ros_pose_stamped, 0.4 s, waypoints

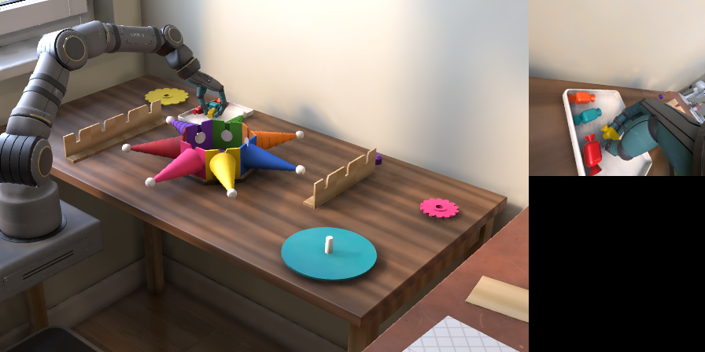R 622 -2 17, 0 -1 -100, 52 -85 1, 14, tips 13 27 104, 18 54 105, 3 53 105. Base. Camera -764 -1356 844, 68 57 -46, 65 -76 1
pose: {position: {x: 0.6219, y: -0.0019, z: 0.0170}, orientation: {x: 0.963, y: 0.271, z: 0.000, w: 0.004}}
gripper: {position: 0.0139}
thumb: {thumb_x: 0.0127, thumb_y: 0.0267, thumb_z: 0.1039}
index: {index_x: 0.0177, index_y: 0.0536, index_z: 0.1049}
middle: {middle_x: 0.0032, middle_y: 0.0527, middle_z: 0.1053}
base: {forward: 0.0000, left: 0.0000, turn_left: 0.000}

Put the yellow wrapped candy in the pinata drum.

pose: {position: {x: 0.6217, y: -0.0023, z: 0.0277}, orientation: {x: 0.963, y: 0.271, z: 0.000, w: 0.004}}
gripper: {position: 0.0000}
thumb: {thumb_x: 0.0134, thumb_y: 0.0372, thumb_z: 0.1013}
index: {index_x: 0.0176, index_y: 0.0472, index_z: 0.1032}
middle: {middle_x: 0.0032, middle_y: 0.0487, middle_z: 0.1033}
base: {forward: 0.0000, left: 0.0003, turn_left: 0.000}
